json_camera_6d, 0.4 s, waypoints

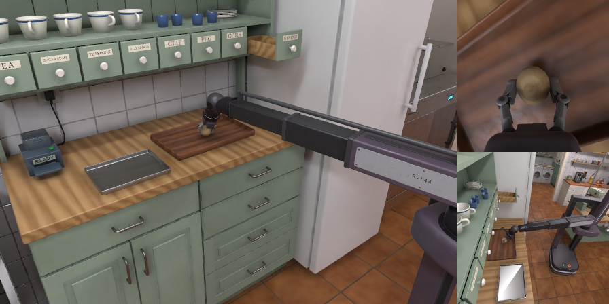R -99 -94 1551, -25 53 81, 96 4 27, 45. Camera 672, -1 -89 -46
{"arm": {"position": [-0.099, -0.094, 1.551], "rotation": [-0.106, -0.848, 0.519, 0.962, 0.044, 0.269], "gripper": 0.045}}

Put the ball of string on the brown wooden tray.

{"arm": {"position": [-0.099, -0.085, 1.555], "rotation": [-0.129, -0.789, 0.600, 0.970, 0.027, 0.243], "gripper": 0.037}}
